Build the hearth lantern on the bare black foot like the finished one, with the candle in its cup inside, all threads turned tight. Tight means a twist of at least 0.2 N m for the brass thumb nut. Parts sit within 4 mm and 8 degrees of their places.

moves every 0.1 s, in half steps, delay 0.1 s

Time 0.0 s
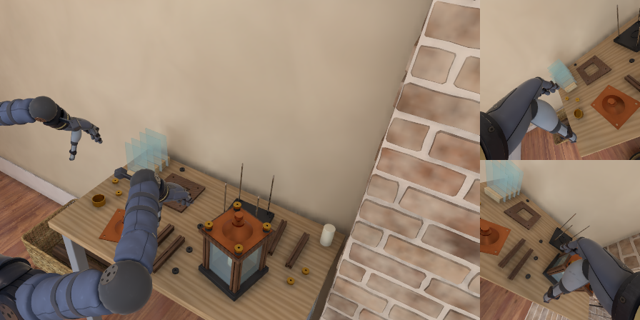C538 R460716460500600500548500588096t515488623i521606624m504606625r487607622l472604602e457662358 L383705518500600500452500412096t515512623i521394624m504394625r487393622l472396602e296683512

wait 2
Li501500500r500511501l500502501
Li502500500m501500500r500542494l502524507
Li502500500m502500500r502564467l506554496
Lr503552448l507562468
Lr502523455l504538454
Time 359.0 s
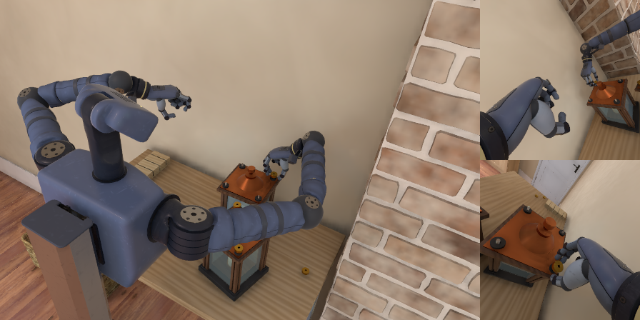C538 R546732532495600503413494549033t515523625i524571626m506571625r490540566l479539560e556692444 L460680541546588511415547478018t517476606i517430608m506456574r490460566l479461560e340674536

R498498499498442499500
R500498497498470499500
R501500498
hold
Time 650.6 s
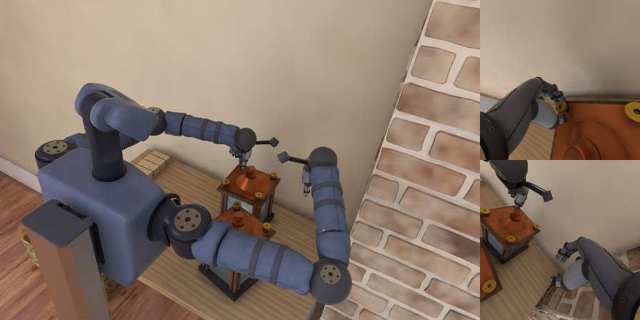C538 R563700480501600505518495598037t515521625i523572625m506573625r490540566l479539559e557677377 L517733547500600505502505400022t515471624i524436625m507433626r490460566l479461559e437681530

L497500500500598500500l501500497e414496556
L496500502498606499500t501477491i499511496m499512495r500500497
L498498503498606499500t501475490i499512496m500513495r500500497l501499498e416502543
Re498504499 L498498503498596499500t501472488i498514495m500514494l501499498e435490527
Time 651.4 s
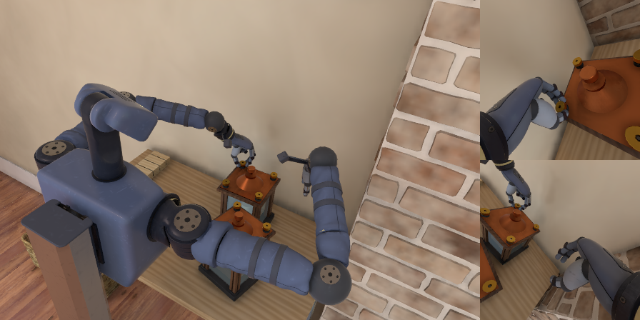C538 R563700479501600505518495598037t515521625i523572625m506573625r490540566l479539559e557677377 L516733546505600502402505482016t517468623i523438625m506436625r490460559l479460553e410678545

L502498507498568499500t499477491i499511496m500512495r500499498l500499498
L502500507500572500500t499481493i499509497m500510496
L504500505500578500500t498484495i499507498m500508497r500499499l500499499
L504500505498578499500t497487496i499505499m500506498
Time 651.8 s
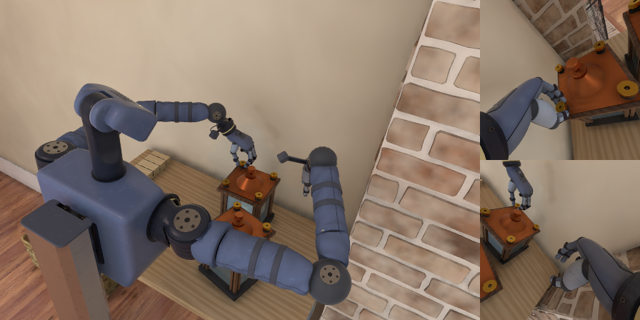C538 R563700479501600505518495598037t515521625i523572625m506573625r490540566l479539559e557677377 L516733547504600499406504535017t517469624i524438625m506436625r490459557l478459551e417687542

L504500505498574499500t497488496r499499499
L503500502498558499500t496487496r499499499
L504500501499530502500t496486496i499507498
Lt496484495m500508497
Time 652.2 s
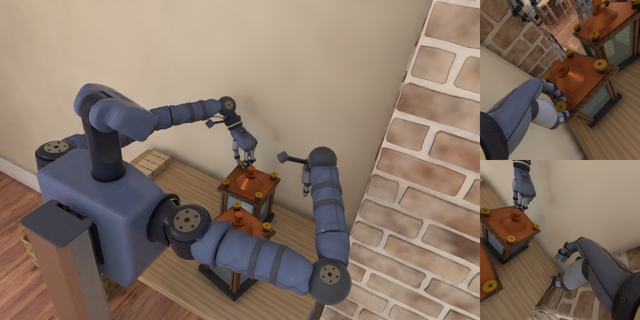C538 R563700479501600505518495598037t515521625i523572625m506573625r490540566l479539559e557677377 L516733547504600496431506572018t517469624i524437625m506436625r490458556l478458551e429688535

L503498500500502500500m500507497r500499500
hold
L504500501t497485495
hold
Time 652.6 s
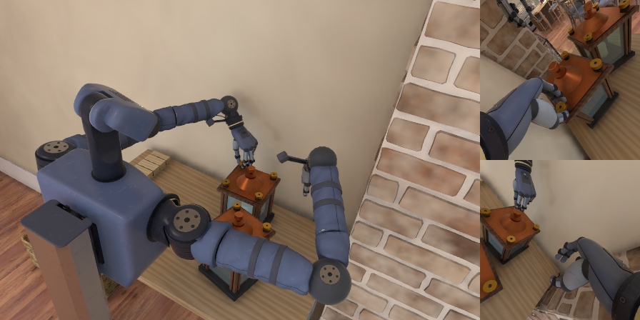C538 R563700480501600505518495598037t515521625i523572625m506573625r490540566l479539559e557677377 L516733547504600496434505575017t516469624i524438625m506436625r490457556l478458551e432688534

hold
L504500501499498502500t498491498i499504499m500504499
L504500501499492502500t500498500i500501500m500501500
L504500501500472500500t500501500i500499500m500499500e455502527
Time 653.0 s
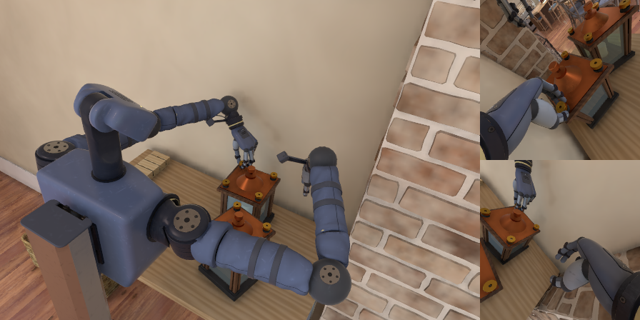C538 R563700480501600505518495598037t515521625i523572625m506573625r490540566l479539559e557677377 L516733547504600496434505575018t516470624i524438625m506436625r490457556l478458551e432688534

L502500501500448500500t500502500i500497500m500497500
L500500500500430500500t499502500i500496500m500496500e420488545
L498500499500422500500t499505500i500493500m500494500r500501501l500501501
L498500496498422499500t499505500i499494500m500496500r500500503l500500503e441456526
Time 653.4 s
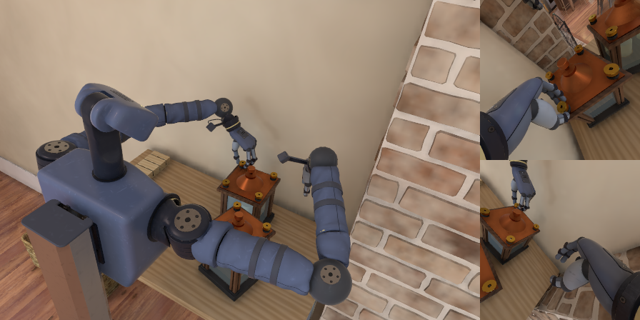C538 R563700480501600505519495598037t515521625i523572625m506573625r490540566l479539559e557677377 L517733548504600499409504541025t516473625i525434625m507432626r490457556l478458551e416685543

L499498494498428499500t499503500i499496500r500501504l500501504
L501498496498432499500r500501503l501502506
L502500497498434499500r500503504e496458499
L500500497498432499500r500502504l500501502e507488498
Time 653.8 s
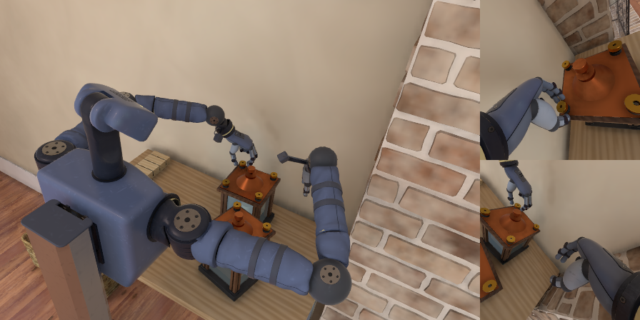C538 R563700480501600505519495598037t515521625i523572625m506573625r490540566l479539559e557677377 L516733547505600501401505489033t516477625i524429626m507429626r490458560l478460556e411674545

L500500497500428500500l500500502e515522496
L503500500500424500500r500500502e529538491
L503498500500412500500r500500502
L503500500500398500500r500500502
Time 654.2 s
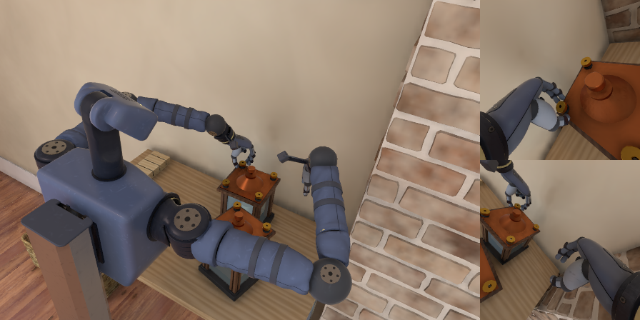C538 R563700480501600505518495598037t515521625i523572625m506573625r490540566l479539559e557677377 L516733547504600503416505445033t515477625i524429626m507429626r490460564l478460558e414678544

L506498499502390501500
L504500498502392501500l501501501
Re502500501 L501500498502408501500e582524443
L498500499499430502500
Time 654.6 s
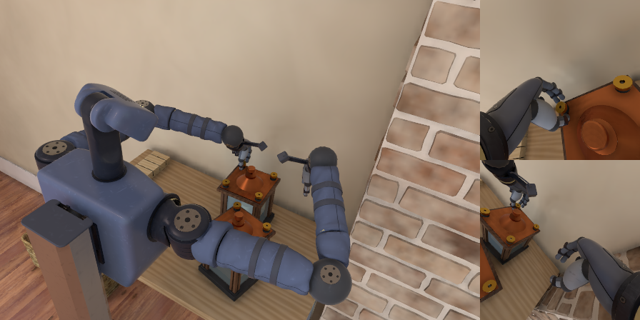C538 R563700480501600505518495598037t515521625i523572625m506573625r490540566l479539559e557677377 L517733547502600505479506402033t515477625i524429626m507429626r490460566l478461559e431680535

L497502498499460502500
hold
L497500500
hold
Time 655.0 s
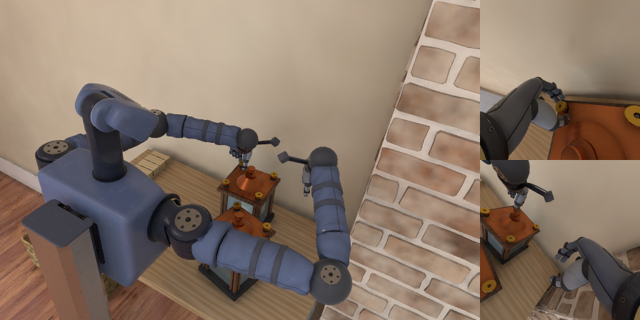C538 R563700480501600505518495598037t515521625i523572625m506573625r490540566l479539559e557677377 L517733546500600506512506401033t515477625i524429626m507429626r490460566l479461560e439683528

hold
hold
Lt500494500i500505500m500506500
hold
Li500506500m500506500
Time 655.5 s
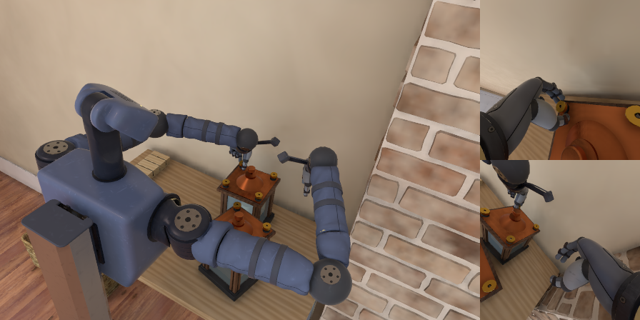C538 R563700480501600505518495598037t515521625i523572625m506573625r490540566l479539559e557677377 L517733547500600505512506401028t515474625i524431626m507432626r490460566l479461560e439683528

Lt499495500i500506500m500501500
Lt499496500i500506500
Lt500499499i500501499m500502499
Lt501488496i499506498m499509497r500499499l500499499
Lt503477491i498512495m499514494r500500497l501500497
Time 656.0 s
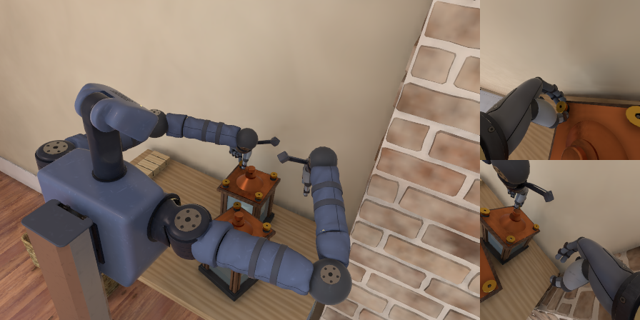C538 R563700480501600505518495598037t515521625i523572625m506573625r490540566l479539559e557677377 L517733547500600506512506401021t515471625i524436626m507434626r490460566l479461560e439683528

Lt504469487i497516494m499517492
L498498499500498500500r500500497l501500497
L498498499500506500500r500500497l501500497
L498498499500520500500t503471488i498515495m499516493
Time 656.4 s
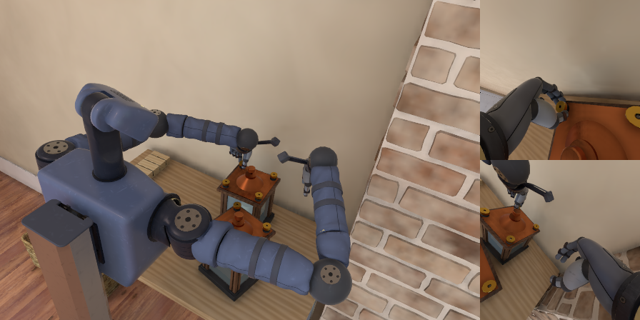C538 R564700480501600505518495598037t515521625i523572625m506573625r490540566l479539559e557677377 L517733547499600505510505401017t516468624i523437625m506435625r490460562l479461556e439683529

L498498499500536500500t502471488r500500497l500500498
L498498499500548500500
L498498499500554500500r500499497l500500498
L498498499500554500500e451490533
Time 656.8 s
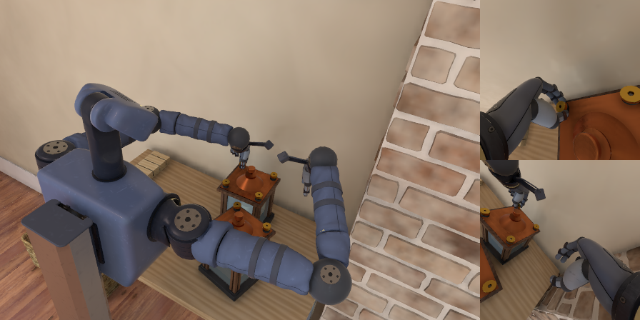C538 R563700480501600505518495598037t515521625i523572625m506573625r490540566l479539559e557677377 L517733547501600505477505403016t517468624i523437625m506436625r490460559l479461554e431683535

L500498500500550500500
L500498500498542499500r500499498l500499499
L500498500500528497500
hold
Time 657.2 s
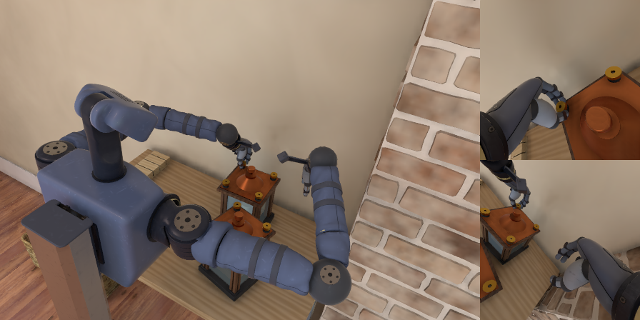C538 R563700480501600505518495598037t515521625i523572625m506573625r490540566l479539559e557678377 L517733547503600505449505414016t517468624i523437625m505436625r490459557l479460552e423682540

L500498500500502500500t500471488r499499499l500499499
hold
hold
Lm500515494r500498500l500499499
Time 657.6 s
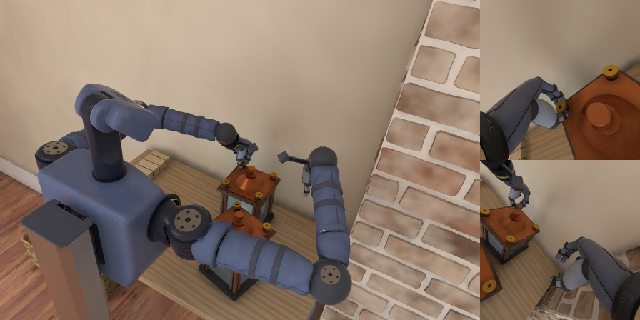C538 R563700480501600505518495598037t515521625i523572625m506573625r490540566l479539559e557678377 L517733547503600504448505415016t516468624i523438625m505436625r490458556l478459551e422682540

hold
L500498500500508500500
L500500500500524500500
L499500502500542500500
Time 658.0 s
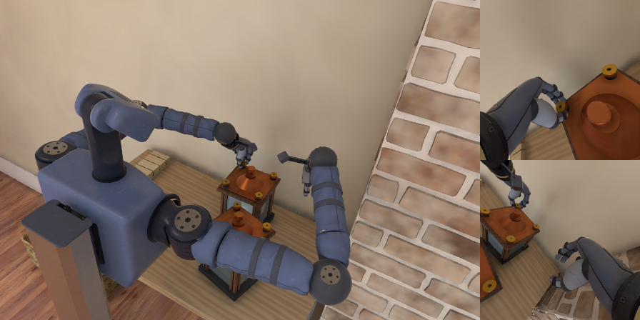C538 R563700480501600505518495598037t515521625i523572625m506573625r490540566l479539559e557678377 L517733546503600504441505419016t516468624i523438625m506436625r490457556l478458550e421683541

L499500502500556500500
L499500502500562500500e458502516
Re498498499 L499498502500564500500
L500500503500560497500
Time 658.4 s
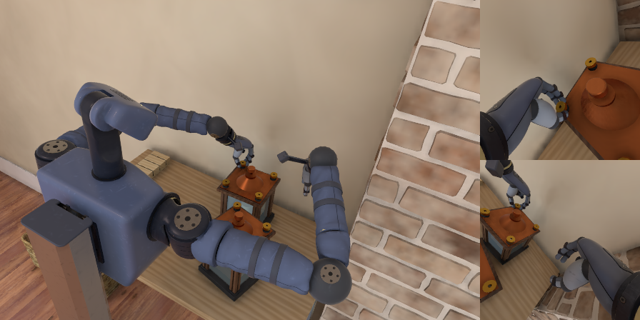C538 R563700480501600505518494598037t515521625i523572625m506573625r490540566l479539559e557677377 L516733547504600503412505453016t516468624i523438625m506436625r490457556l478458550e413683544

L500498503500550497500e482504507
L500498503500532500500
L502498501500514500500t500470487
hold
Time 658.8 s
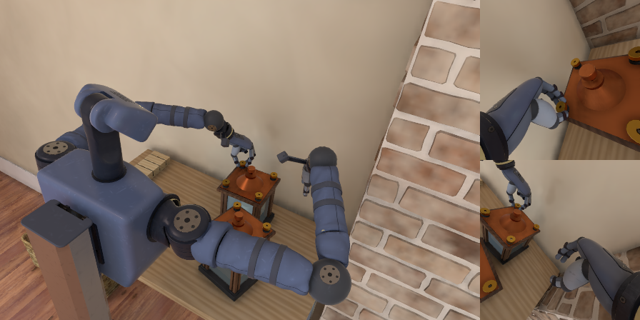C538 R563700480501600505518495598037t515521625i523572625m506573625r490540566l479539559e557678377 L516733547505600501403505477017t516469624i523438625m506436625r490457556l478458550e410684545

hold
hold
hold
hold
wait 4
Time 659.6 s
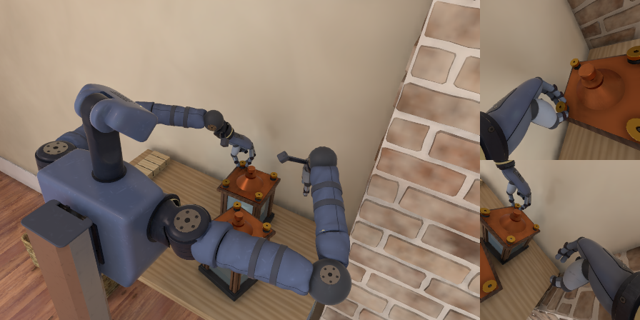C538 R563700480501600505518495598037t515521625i523572625m506573625r490540566l479539559e557677377 L516733547505600501403506477017t515469624i523438625m506436625r490457556l478458550e410684545

hold
hold
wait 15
L502498501500516500500
L500500503500534500500
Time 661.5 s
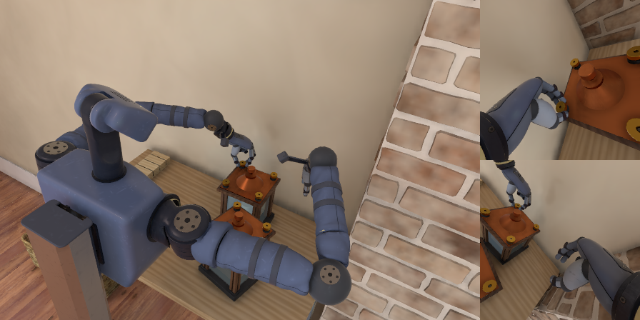C538 R563700480501600505518495598037t515521625i523572625m506573625r490540566l479539559e557677377 L516733547505600501403506478016t515469624i523438625m506436625r490457556l478458550e410685545

L500500503500550500500
L502498504500560500500
L502500504500564500500
L503500502500562500500
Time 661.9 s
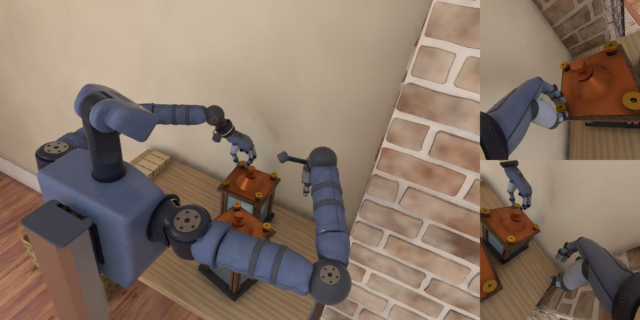C538 R563700480501600505518495598037t515521625i523572625m506573625r490540566l479539559e557677377 L516733547505600500401505511017t515469624i523438625m506436625r490457556l478458550e411688545

L503498502498554499500
L503498502498542499500
L504498501500524500500
hold
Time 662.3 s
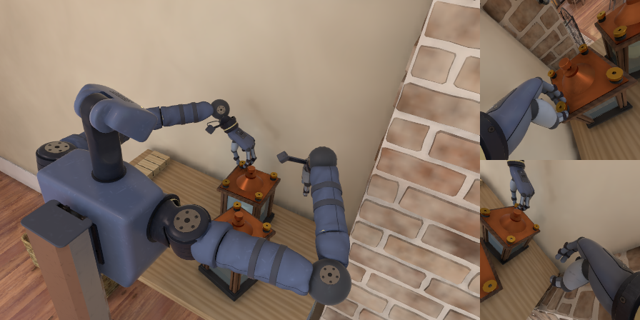C538 R563700480501600505518495598037t515521625i523572625m506573625r490540566l479539559e557677377 L516733547505600497414506550017t516469624i523438625m506436625r490457556l478458550e420692541

L503498500499502502500
hold
L503498500500500500500t499470487
L503498500
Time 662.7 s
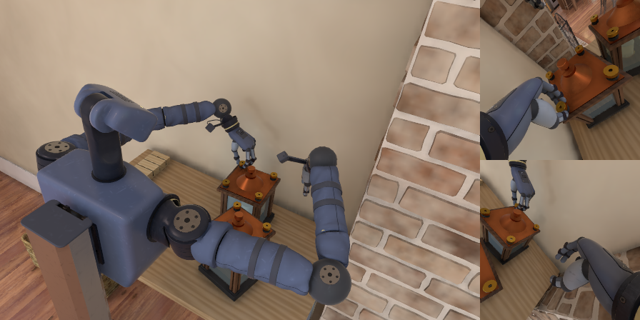C538 R563700480501600505518495598037t515521625i523572625m506573625r490540566l479539559e557677377 L516733547505600497415505552017t516469624i523438625m506436625r490457556l478458550e420692540

hold
L504498501500502500500
L504500501499514502500
L504498501499528502500
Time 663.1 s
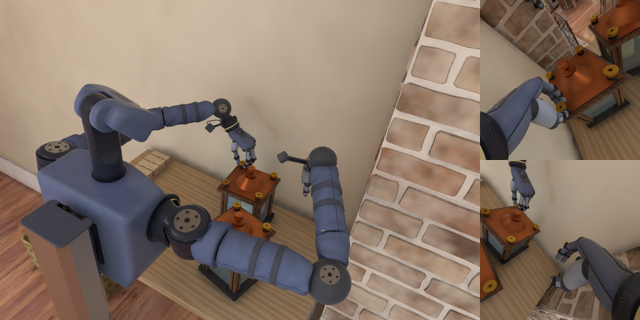C538 R563700480501600505518495598037t515521625i523572625m506573625r490540566l479539559e557677377 L516733547505600497415506553017t515469624i523438625m506436625r490457556l478458550e420692540

L504500501500542500500
L504500501500548500500e578466455
L506498502500540500500
L506498502500528500500
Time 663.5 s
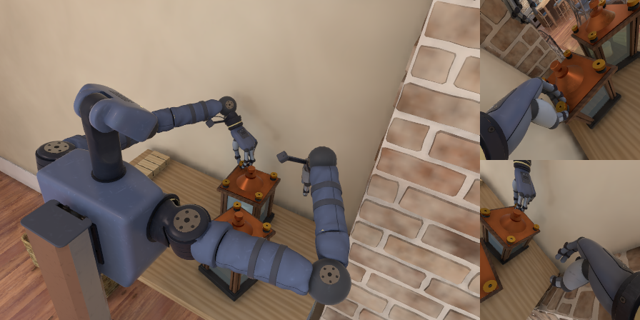C538 R563700480501600505518495598037t515521625i523572625m506573625r490540566l479539559e557677377 L516733547504600496433506574017t516469624i523438625m506436625r490457556l478458550e432688534

L504498501500518500500e581472428
L502498497502512501500e565474436
Lt497471487
hold
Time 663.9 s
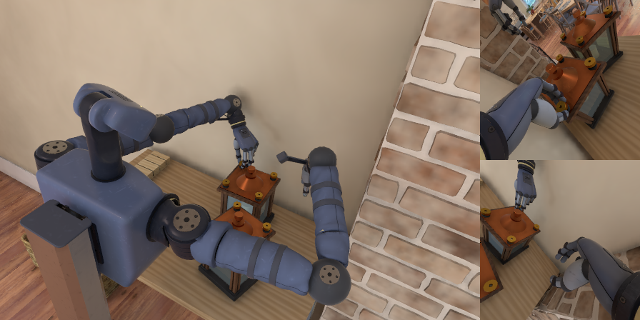C538 R563700479501600505518495598037t515521625i523572625m506573625r490540566l479539559e557677377 L516733547503600496445506583017t516469624i523437625m506436625r490457556l478458550e447683521

hold
hold
hold
Lt497479492i499511496m500511495
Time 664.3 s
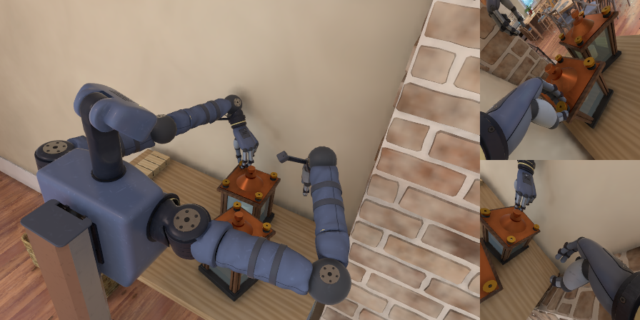C538 R563700480501600505518495598037t515521625i523572625m506573625r490540566l479539559e557677377 L516733547503600496446505584017t516469624i523438625m506436625r490457556l478458550e447682520

Lt499494498i500503499m500503499
Lt500501500i500499500m500499500
Lt500502500i499497500m500498500
Lt499502500i499496500m500496500
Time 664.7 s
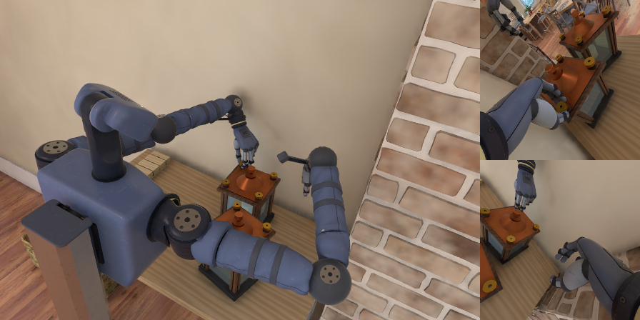C538 R563700480501600505518495598037t515521625i523572625m506573625r490540566l479539559e557677377 L517733547503600496446505584021t517472624i524436625m506435626r490457556l478458550e447682520

Lt499504500i500496500m500495500
Lt498506500i500494500m500495500r500500503l500501501
Lt498506500i500496500r500502506l501502505
Lt499503500r500504505l501503505
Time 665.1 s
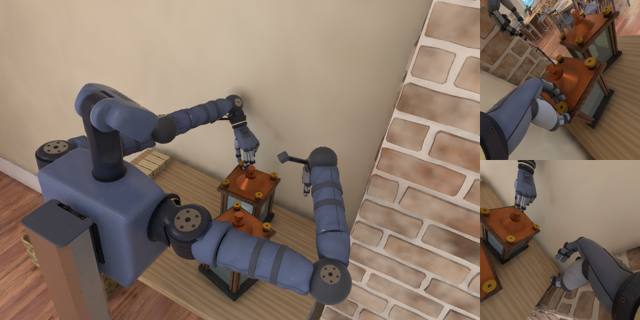C538 R563700480501600505519495598037t515521625i523572625m506573625r490540566l479539559e557677377 L517733547503600496446505584032t515477624i523430625m506429626r490457559l478459552e448682520

Lr500502505l501501506
L499500502500498500500t500499500r500500502
L502502504500492500500r500500502l500500503e463518543
L500500500500488500500r500500502e423530577
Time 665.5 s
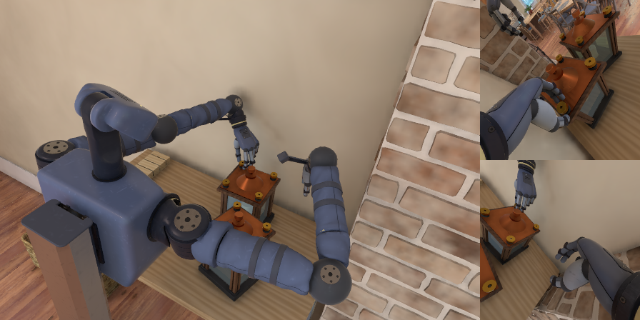C538 R564700479501600505518494598037t515521625i523572625m506573625r490540566l479539559e557677377 L517733547503600496444505583033t515478624i523429625m506429626r490459563l479461558e445683523

L493500500498486499500l500500502
L493502500498486499500r500500502
L498500499498486499500
L502500497500486500500
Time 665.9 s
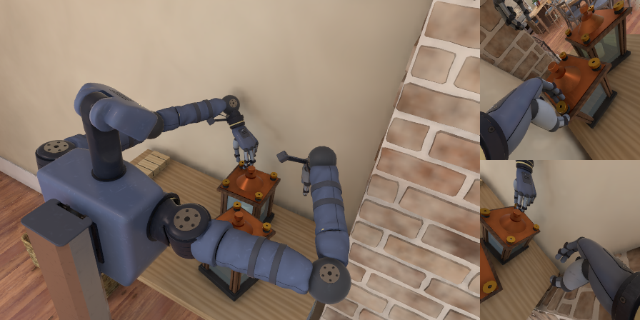C538 R563700480501600505518495598037t515521625i523572625m506573625r490540566l479539559e557677377 L516733547503600496436505576033t515477624i523429625m506429626r490459566l478461560e433687533

L502498497500486500500
L499500502500482500500
L496500502500462500500
L497500500500438500500
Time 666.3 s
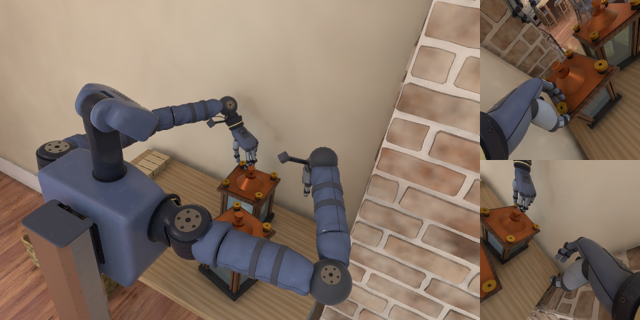C538 R563700480501600505518495598037t515521625i523572625m506573625r490540566l479539559e557677377 L517733547503600497423505563033t515477624i523429625m506429626r490459566l478461560e425689538

L497500498498428499500
L498498496498426499500
L501498496500426500500e450466520
L501500496500426500500
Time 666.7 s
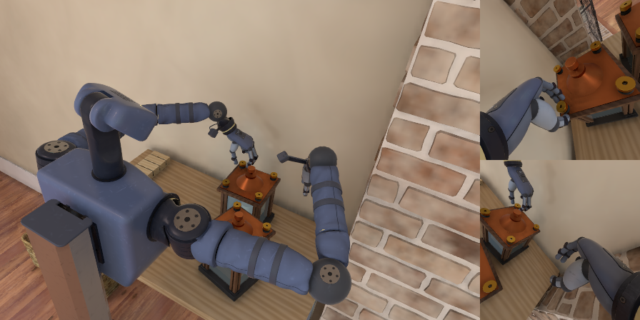C538 R563700480501600505518495598037t515521625i523572625m506573625r490540566l479539559e557677377 L516733547505600499402505520033t515477624i523429625m506429626r490459566l478461560e414689544

L500500497498426499500e485476507
L500500497498430499500e497502500
L500498500500436500500
L502498501500452500500
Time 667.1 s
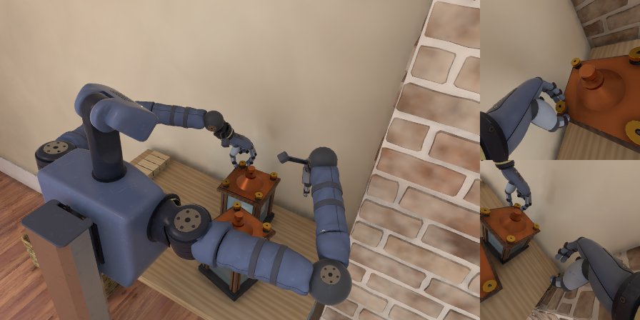C538 R563700480501600505518495598037t515521625i523572625m506573625r490540566l479539559e557677377 L516733546505600501405505468033t515477624i523429625m506429626r490459566l478461560e410684545

L502498501501476498500
hold
hold
hold
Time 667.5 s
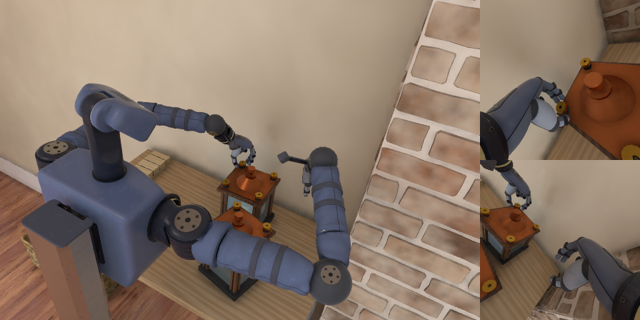C538 R563700480501600505518495598037t515521625i523572625m506573625r490540566l479539559e557677377 L516733547505600503412506453033t515477624i523429625m506429626r490459566l478461560e412683545

Lt500495500i500505500m500506500
hold
Li500505500m500506500
Lt500496500i500505500m500506500
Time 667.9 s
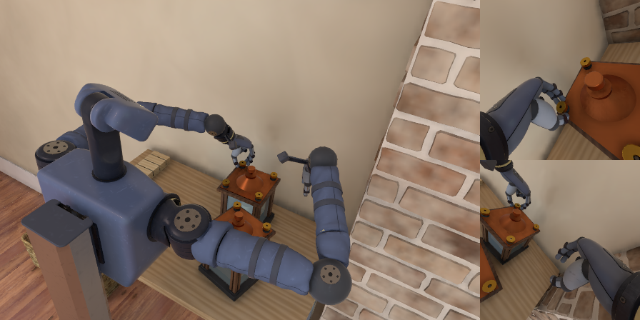C538 R563700480501600505518495598037t515521625i523572625m506573625r490540566l479539559e557677377 L516733547505600503412506453024t515473624i523434625m506434626r490459566l478461560e412683545

Lt500496500i500505500m500503500
Lt500496500i500505500m500500499
Lt500495499i500502499m500505498
Lt501482494i499508497m499511495r500500498l501500498
Lt502475490i498512495m499515494r500500497
Lt502476491l501500497
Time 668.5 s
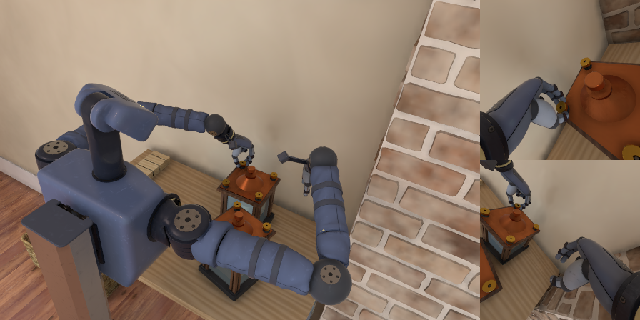C538 R563700480501600505518495598037t515521625i523572625m506573625r490540566l479539559e557677377 L516733547505600503412506453019t515470624i524437625m506436626r490459566l479461559e412683545

L500498500500508500500t502476491i498512496m500515494r500500497
L500498500500526500500r500500497l501500497
L499498502500532500500
L500500500500520500500r500500497l500500498
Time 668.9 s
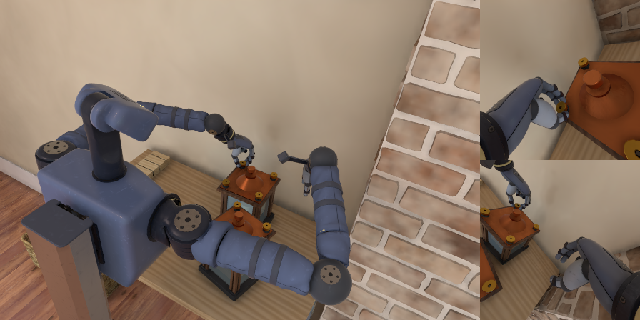C538 R563700480501600505518495598037t515521625i523572625m506573625r490540566l479539559e557677377 L516733547505600502408506461017t517470624i524438625m506437625r490460562l479461556e411684545

Lt500476491m499513495l500500498
Lt499474490i498513496r500499497l500500498
Lt499470488i498515495m499515493l500499498
Lt500467485i498516494m500517492r500499498l500499498
